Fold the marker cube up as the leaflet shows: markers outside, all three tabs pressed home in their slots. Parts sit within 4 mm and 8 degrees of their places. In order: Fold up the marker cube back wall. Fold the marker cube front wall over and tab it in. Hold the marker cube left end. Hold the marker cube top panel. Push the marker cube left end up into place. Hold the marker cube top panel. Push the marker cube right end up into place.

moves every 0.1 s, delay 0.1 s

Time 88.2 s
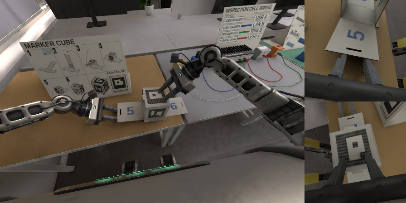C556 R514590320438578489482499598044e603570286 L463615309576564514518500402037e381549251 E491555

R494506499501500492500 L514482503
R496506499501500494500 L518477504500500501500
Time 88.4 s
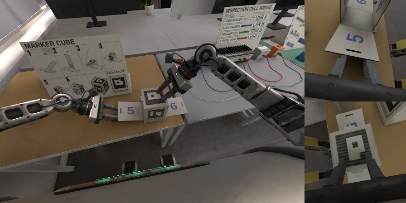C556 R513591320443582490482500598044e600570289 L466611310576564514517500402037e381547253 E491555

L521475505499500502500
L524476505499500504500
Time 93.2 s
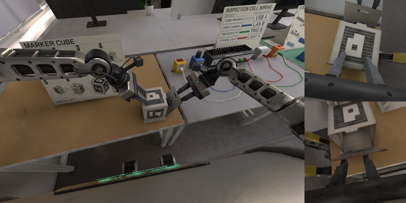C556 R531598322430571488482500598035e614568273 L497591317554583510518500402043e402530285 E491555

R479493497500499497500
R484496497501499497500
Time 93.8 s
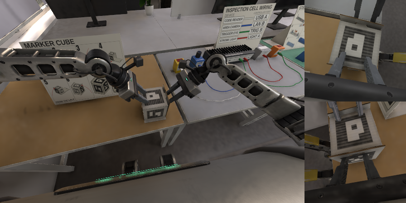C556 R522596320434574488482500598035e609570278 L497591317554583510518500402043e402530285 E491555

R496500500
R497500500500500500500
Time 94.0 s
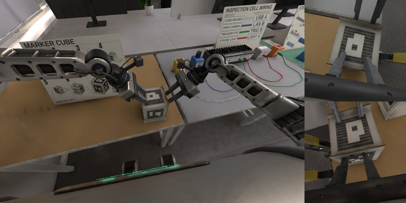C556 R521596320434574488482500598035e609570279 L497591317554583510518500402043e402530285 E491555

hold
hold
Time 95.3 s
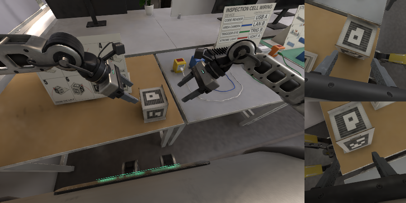C556 R536585319441580498498501600075e619559273 L485577312552583518533500406076e391522273 E491555

R507480493501506496500 L475496491499494500500
R504486494500504497500 L483498494499496500500
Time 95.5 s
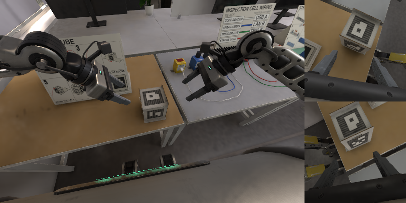C556 R538578316444583503505500600080e623553271 L476575309551583522540500408080e384522263 E491555

R502493497500502499500 L492500497e495497491
hold
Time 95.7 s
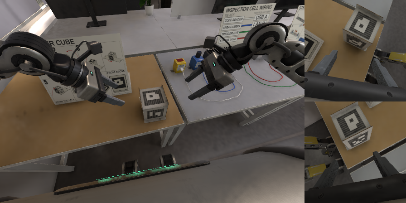C556 R539575315446584504508500600080e623551271 L473575308550583523542499409080e383522260 E491555

hold
hold
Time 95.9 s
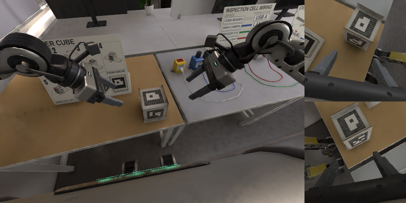C556 R539575315446584505508500600080e623551271 L473575308550583523542499409080e383521260 E491555

hold
hold
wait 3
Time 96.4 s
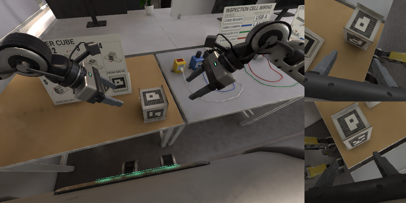C556 R539575315446584505508500600080e623551271 L473575308550583523542499409080e383521260 E491555

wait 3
L499500500
hold
hold
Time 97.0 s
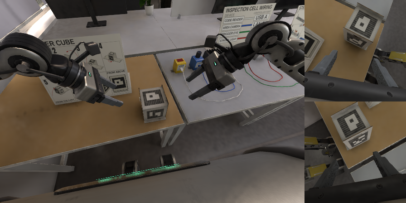C556 R539575315446584505508500600080e623552271 L473575308550584523542499409080e383521260 E491555

hold
hold
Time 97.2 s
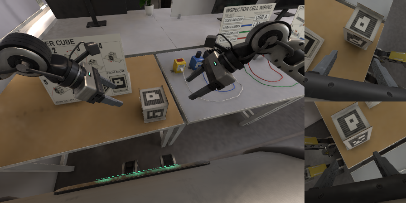C556 R539575315446584505508500600080e623552271 L473575308550584523542499409080e383521260 E491555

done
